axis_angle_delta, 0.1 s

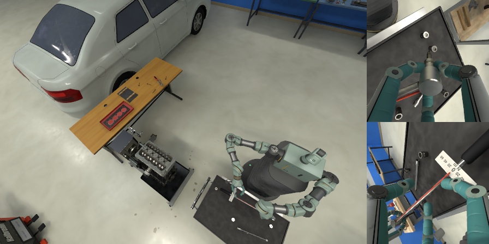R 502 -303 997, 63 42 -65, -75 15 -64, 53, tips 0 -35 146, 30 17 146, -30 18 146. L 520 -42 1028, -2 48 -88, 0 88 48, 15, tips 0 19 146, 11 -7 145, -12 -7 145. Base. Camera 789 -522 2515, -37 -34 -87, -56 82 -9

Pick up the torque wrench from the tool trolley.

right position: 0.4 -2.2 -0.9; rotation: -0.58 0.81 -0.04 11.6; gripper: 5.4; thumb: 0.0 0.0 0.0; index: 0.0 0.0 0.0; middle: 0.0 0.0 0.0
left position: 0.0 -0.1 0.1; rotation: 0.94 0.00 -0.34 0.1; gripper: 2.9; thumb: 0.0 -3.2 -2.0; index: -3.2 2.4 -3.2; middle: 3.3 2.4 -3.2
base: 0.0 0.0 0.0
